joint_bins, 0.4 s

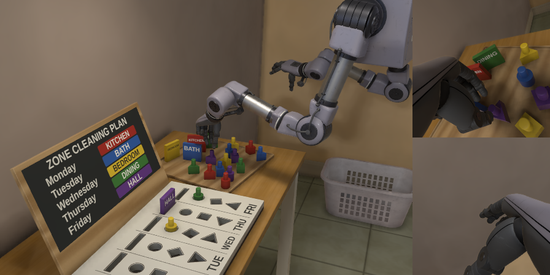R joints -13 18 128 155 49 -160, 482 -303 211, 52 -44 -73, 82 1 57, 96, tips 15 -12 123, 26 105 124, 5 106 125, -16 106 122, -40 102 103. L joints 8 6 100 26 -77 -32, 505 246 89, 0 0 -100, -82 57 0, 26, tips 15 -26 124, 22 -67 125, 5 -67 125, -11 -40 66, -27 -38 59. Torso joints 569. Base. Camera -326 1542 745, 51 -77 -38, -83 -55 0

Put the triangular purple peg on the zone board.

128 128 128 128 128 128 255 128 128 128 128 128 128 128 128 128 128 128 128 128 128 128 127 128 125 128 131 126 69 128 128 128 128 128 128 128 128 128 128 128 128 128 128 128 128 128 128 128
